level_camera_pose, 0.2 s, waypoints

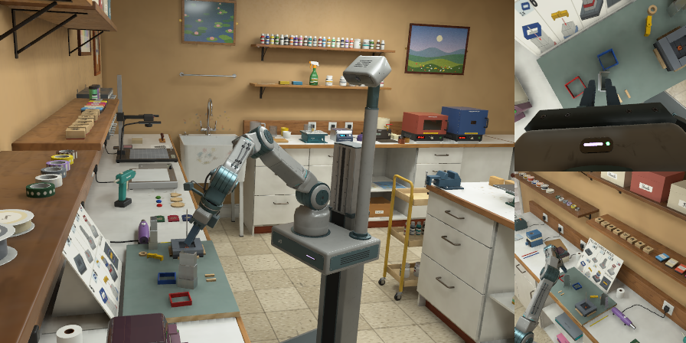R -186 554 1398, -46 88 9, 19 0 98, 18. Camera 737, 1 23 97, 100 -4 0
R453639600454588509519500598018

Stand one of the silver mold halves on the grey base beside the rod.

R451641600456588514529500596018
